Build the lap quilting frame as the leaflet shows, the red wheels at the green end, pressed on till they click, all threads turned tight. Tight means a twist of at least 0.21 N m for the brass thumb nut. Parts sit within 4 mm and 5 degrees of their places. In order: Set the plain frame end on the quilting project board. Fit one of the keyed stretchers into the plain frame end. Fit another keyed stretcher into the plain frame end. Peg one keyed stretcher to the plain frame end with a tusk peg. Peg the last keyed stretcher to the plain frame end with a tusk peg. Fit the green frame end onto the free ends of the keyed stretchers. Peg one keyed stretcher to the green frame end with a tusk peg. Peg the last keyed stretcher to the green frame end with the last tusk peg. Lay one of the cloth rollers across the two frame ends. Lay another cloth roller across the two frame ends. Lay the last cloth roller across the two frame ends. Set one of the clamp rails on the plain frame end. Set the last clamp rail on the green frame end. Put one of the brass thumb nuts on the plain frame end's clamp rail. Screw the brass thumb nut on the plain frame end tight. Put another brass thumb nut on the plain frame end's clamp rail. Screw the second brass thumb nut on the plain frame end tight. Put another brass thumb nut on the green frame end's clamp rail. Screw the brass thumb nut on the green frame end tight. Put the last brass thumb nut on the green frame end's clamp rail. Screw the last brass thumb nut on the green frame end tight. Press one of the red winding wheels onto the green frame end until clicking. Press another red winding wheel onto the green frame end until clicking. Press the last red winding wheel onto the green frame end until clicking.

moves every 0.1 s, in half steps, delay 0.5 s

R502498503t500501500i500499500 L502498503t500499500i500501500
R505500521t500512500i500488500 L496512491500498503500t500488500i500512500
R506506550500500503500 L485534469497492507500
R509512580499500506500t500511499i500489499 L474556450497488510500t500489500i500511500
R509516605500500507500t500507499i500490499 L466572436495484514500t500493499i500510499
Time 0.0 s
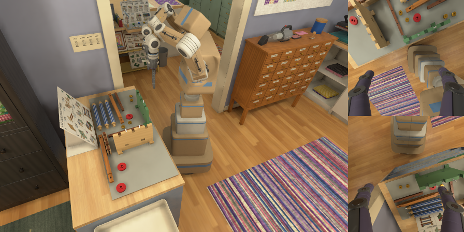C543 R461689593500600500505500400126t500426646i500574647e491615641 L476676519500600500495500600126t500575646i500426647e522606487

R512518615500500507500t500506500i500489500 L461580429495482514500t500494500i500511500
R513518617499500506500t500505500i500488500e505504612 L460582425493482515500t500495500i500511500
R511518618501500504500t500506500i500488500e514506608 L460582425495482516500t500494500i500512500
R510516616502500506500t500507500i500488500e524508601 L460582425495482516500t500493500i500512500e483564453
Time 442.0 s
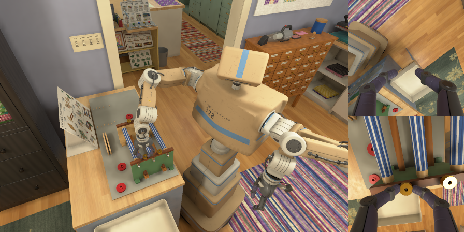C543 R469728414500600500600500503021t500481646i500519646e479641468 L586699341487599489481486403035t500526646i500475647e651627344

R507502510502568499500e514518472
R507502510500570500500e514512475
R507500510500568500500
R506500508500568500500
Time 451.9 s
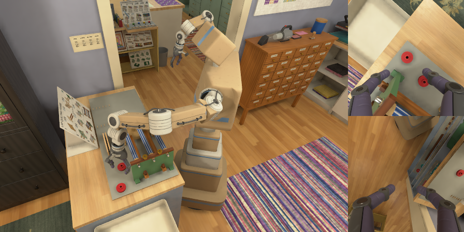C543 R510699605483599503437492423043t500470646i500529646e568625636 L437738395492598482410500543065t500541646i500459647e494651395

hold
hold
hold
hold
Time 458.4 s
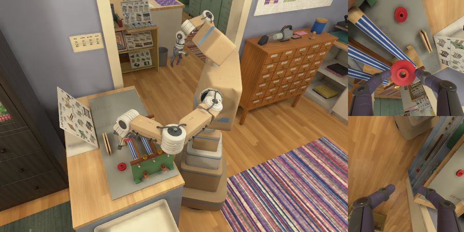C543 R510699605484599503437492423043t500470646i500529646e567625636 L442713436484583554403476509046t500525645i500463646e509652379

B496511511
B491523523
L507502493 B486534534
B482542543
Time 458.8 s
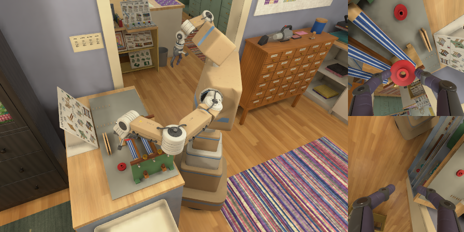C543 R510699605484599503437492423043t500470646i500529646e567625636 L442713436484582555403476509046t500525645i500463646e509652379

B479548550
B479550551
L505498506 B479550551
B480545547
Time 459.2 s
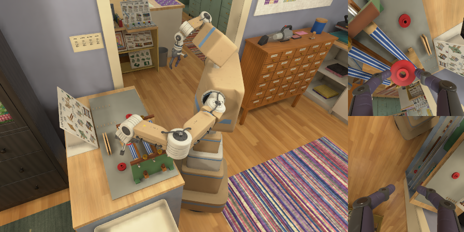C543 R506699593483599502441492419043t500470646i500529646e561625626 L448713420481582554403476503046t500525645i500463646e519653366

B484537538
B489528528
B494516516
hold
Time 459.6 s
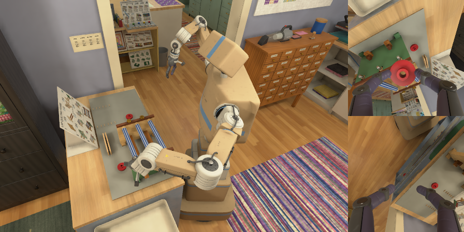C543 R500699564483599500452492412043t500470646i500529646e552625608 L465713385474582551403476490046t500525645i500463646e538653345

hold
hold
hold
L508500497500500500500
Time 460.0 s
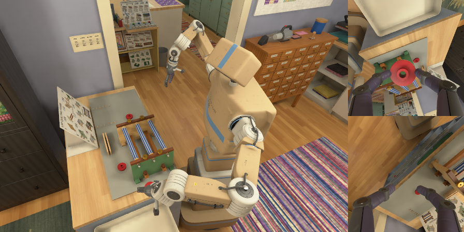C543 R498699540483599499462492408043t500470646i500529646e544625586 L481713358469582549405476480046t500525645i500463646e562652324

hold
hold
hold
R494512495499482498500t500511500i500489500 L518504532513498501500
